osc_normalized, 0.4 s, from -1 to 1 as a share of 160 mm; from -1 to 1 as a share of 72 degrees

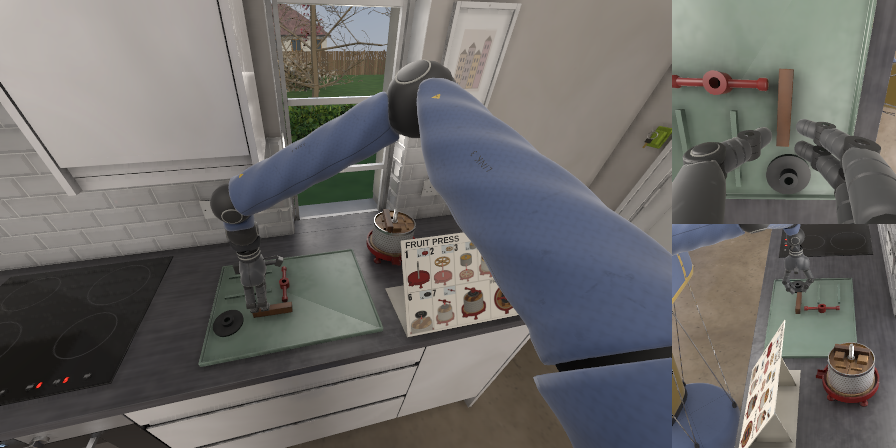R 632 225 995, -1 0 -100, -99 -15 1, 29, tips 0 -27 177, 15 25 178, -15 25 178. Base. Camera 145 -1 1625, 81 -1 -58, -1 -100 0

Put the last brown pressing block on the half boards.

[-0.003, 0.018, -0.006, 0.004, -0.006, 0.006, 0.62, 0.000, 0.000, 0.000, 0.000, 0.000, 0.000, 0.000, 0.000, 0.000, 0.000, 0.000, 0.000]
